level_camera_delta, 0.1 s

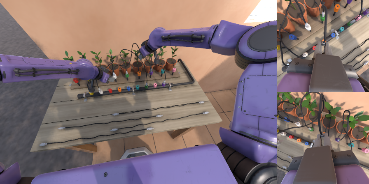R 23 404 568, -34 82 47, 77 -4 63, 12. L -172 471 433, 31 82 48, 81 4 -58, 12. Base. Camera 659, 0 82 57, 100 0 0

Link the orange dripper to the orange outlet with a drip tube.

R492560513505505510488 L518543508506496491488 B500500500
